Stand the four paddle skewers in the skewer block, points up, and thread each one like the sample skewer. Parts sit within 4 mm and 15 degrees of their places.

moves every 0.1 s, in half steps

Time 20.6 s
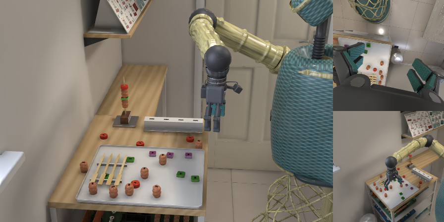C525 R538676597500600500476500403112e535620717

hold
R500496500
R500490500e500490500
R502478500e500478500
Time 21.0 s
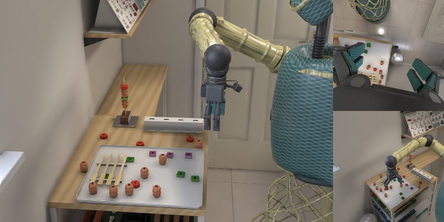C525 R538675597500600500476500403112e535619717

R502468500e500466500
R502460500e500460500
R500452500e500456500
R500446500e502454500
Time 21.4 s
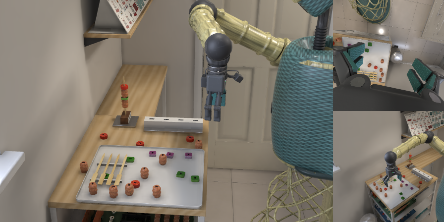C525 R538665597500600500476500403112e535611717

R500452500e502456500
R500458500e500458500
R500460500e500458500
R500462500e500460500
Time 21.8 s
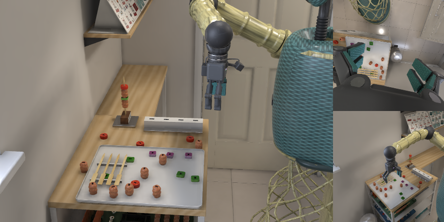C525 R538656597500600500476500403112e535602717

R500460500e500460500
R500460500e500460500
R500458500e500460500
R500460500e500460500
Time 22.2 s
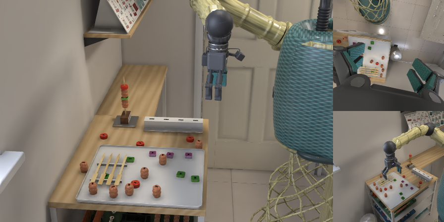C525 R538647597500600500476500403112e535593717

R500458500e500458500
R502458500e500458500
R502458500e500458500
R500460500e500460500
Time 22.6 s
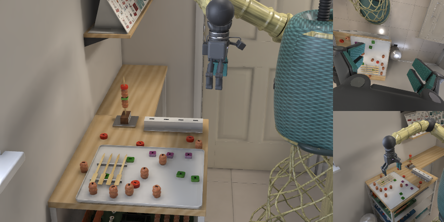C525 R538638597500600500476500403112e535584717

R500462500e500462500
R500464500e500462500
R500462500e500462500
R500462500e500462500
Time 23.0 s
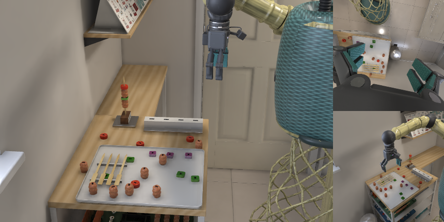C525 R538630597500600500476500403112e535575717

R500462500e500462500
R500464500e498462498
R500472500e496466499
R502484498e498478498
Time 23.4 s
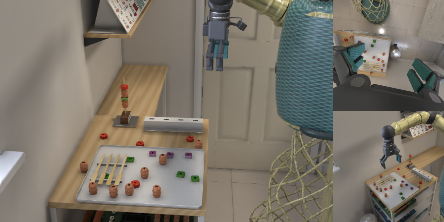C525 R538623597500600500476500403112e535567717

R502494498
hold
hold
hold
R498502502500502500496
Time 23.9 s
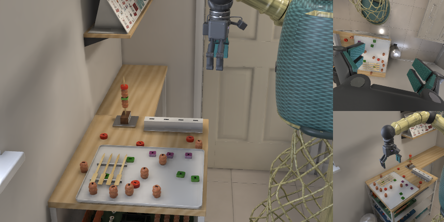C525 R538623597500600500476500403112e535567716

R484520511495506497500
R467542522491514493491
R449560535488520492500
R442568542486524490493
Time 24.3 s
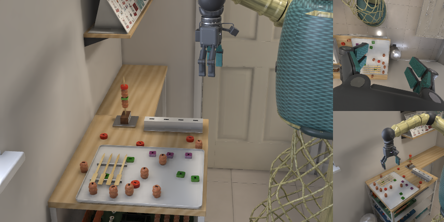C525 R532631601503600495467496406101e532573724

R440572543486524490500
R442574540486524490494
R442574538484524491500
R440574539484526491493
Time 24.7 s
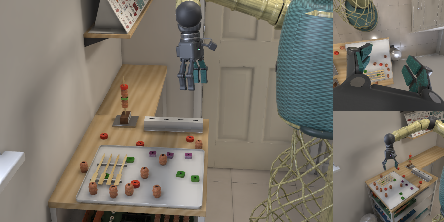C525 R519647609509598483450489414088e527588739

R440574541486526490500
R440574541486524490494
R442574540484524491500
R440574541484526491494
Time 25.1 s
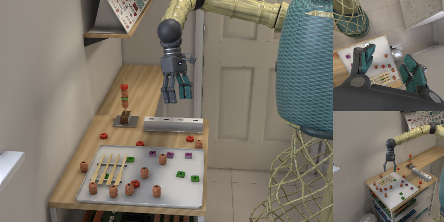C525 R506663618512595470434485427075e526603752

R440574541484526491500
R440574541486524490493
R440574539486524490500
R440574539484526491494
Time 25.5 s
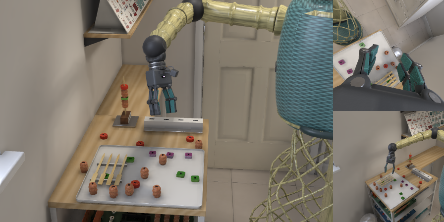C525 R493680627513590458420484442061e527618763

R440574541485526492500
R440574541486526492493
R440574541486526490500
R440574539484524491494
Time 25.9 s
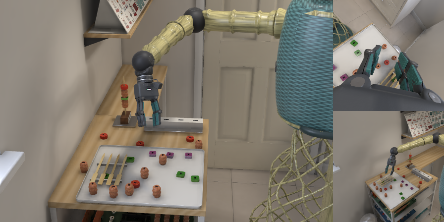C525 R479696636510583446409486460048e530634771

R440574539484524491500
R440576541486526490494
R442576538486526490500
R443576536485526492493
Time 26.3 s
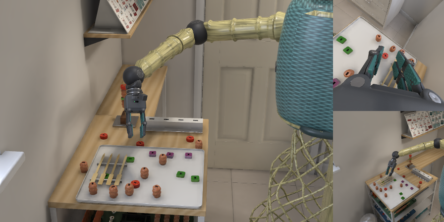C525 R466713644506576436403490479035e534649776

R443578536485528492500
R445580536484528491494
R451580533486526490500
R458576527486524492500
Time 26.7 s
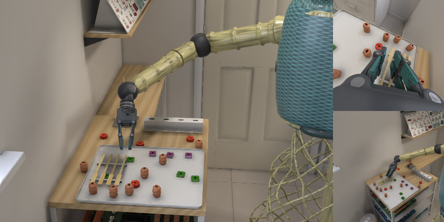C525 R455731652498569427400496499022e539665776

R470558515489518494497
R485540507493512495500
R494518501496508499500
hold
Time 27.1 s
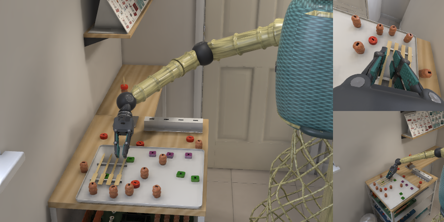C525 R451740655493564424400501509019e542674775

R500498500500500502500
hold
hold
hold
hold
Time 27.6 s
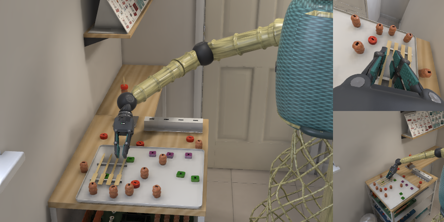C525 R451740655493564424400500509019e542674776

hold
R502498498
hold
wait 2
R500518502
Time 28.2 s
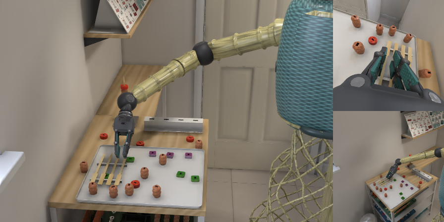C525 R451740655493564424400500509019e542674776

R500538502
R500550502
R500548502500502500500
R502540502
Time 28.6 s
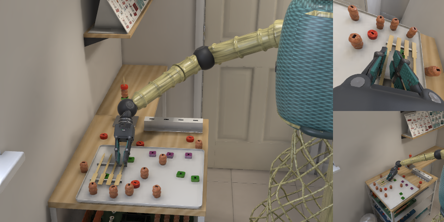C525 R451749655493564424400500510019e543679773

R502526500
R500514498
R500506498
hold
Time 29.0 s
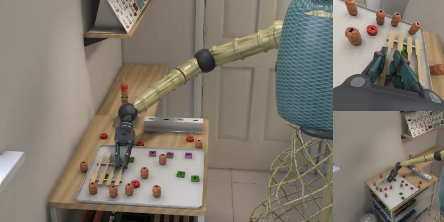C525 R451753655492564424400500510019e544681772

R502500500500500500481
hold
R500498500
hold
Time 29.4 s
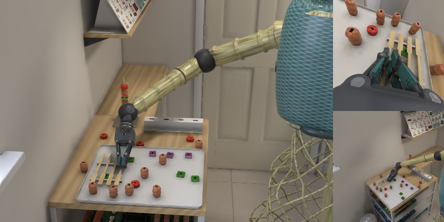C525 R451753655492564424400500510008e544681772

hold
hold
R507472507504500499500
R515444518508500499500
R529428540518500499500
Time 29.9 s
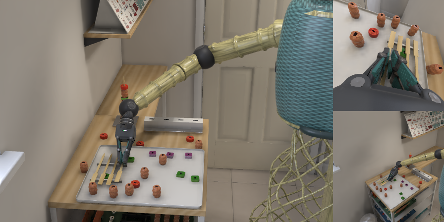C525 R452747657492566426401500510008e543676776

R546430557526498498500
R556436570530498495500
R563446574532498495500
R568452576534498494500
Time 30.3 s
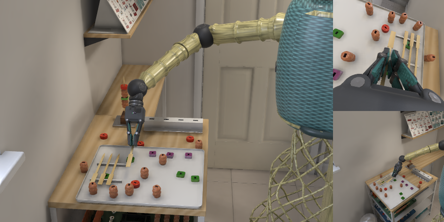C525 R464734671493580441401499510008e543653791

R570456575535498494500
R572460575537498494500
R574462575537500494500
R576464574539500493500
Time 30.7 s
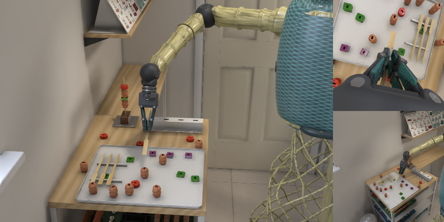C525 R479725687495593463400499510008e547631801

R578464574539498493500
R578466574539498493500
R577470572541500493500
R577472568542500495500
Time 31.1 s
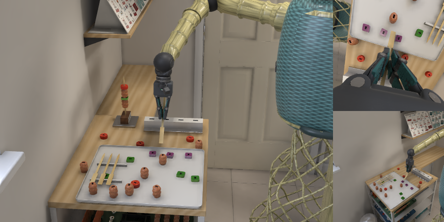C525 R495718703498599490400499509008e550613804

R577474568542500495500
R578476566539500493500e507446495
R578480566539500493500e505452491
R576484566539500493500e502454487
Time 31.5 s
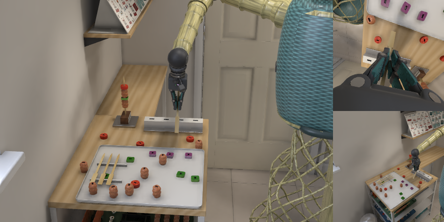C525 R512713718501598518400499509008e553600805

R572488565542500495500e494460479
R570494563542500495500
R564502564540500495500
R550512567539500493500
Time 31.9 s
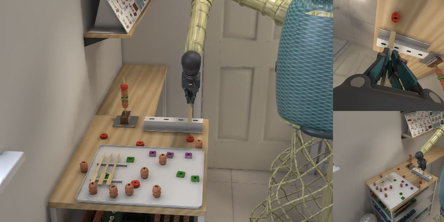C525 R527711732503589545400499509008e552593801

R538520567537500494500
R521520553528500495500e482508479
R512516534518500499500e488512488
R505510517510500500500
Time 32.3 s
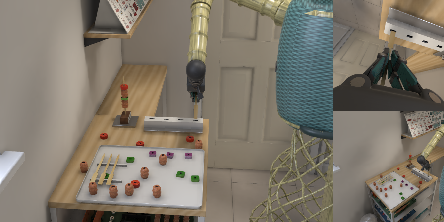C525 R532715743505578562400500509008e549593797

R501504504504500499500
R500500500
hold
hold
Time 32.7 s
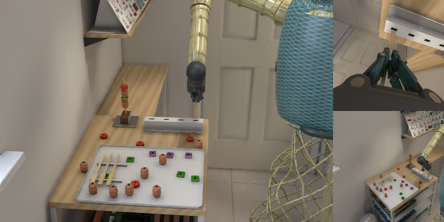C525 R532716744506577564400500509008e549593796

hold
hold
R500502500
hold
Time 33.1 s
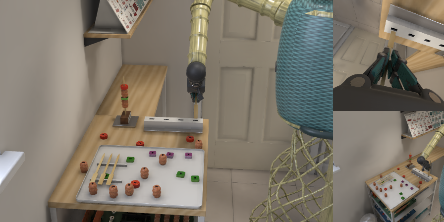C525 R532716744506577564400500509008e549594796

hold
hold
R501508496
R501516494
R499520496502500500500
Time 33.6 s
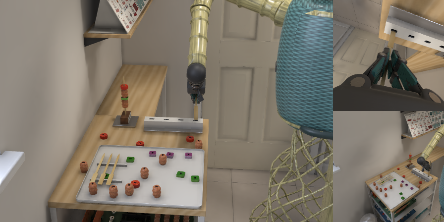C525 R533718744506577564400500509008e548595796

R498520498
R500526498
R500534498
R500534498
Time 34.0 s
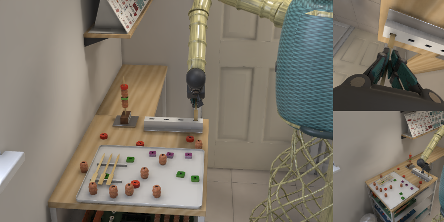C525 R532724743506576565400500509008e545599794

R500528500
R502516500
hold
hold
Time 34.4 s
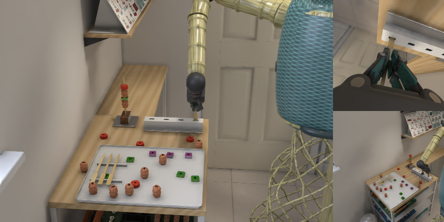C525 R532727743505576565400500509008e544602793

hold
R500502500498500500514
R500502500498500500511
hold
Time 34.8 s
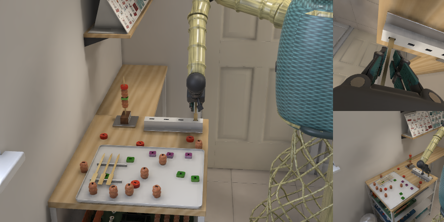C525 R532728743505576564400500509019e544602793

hold
hold
hold
R491494473498500500500e492506489
R476492445494500501500
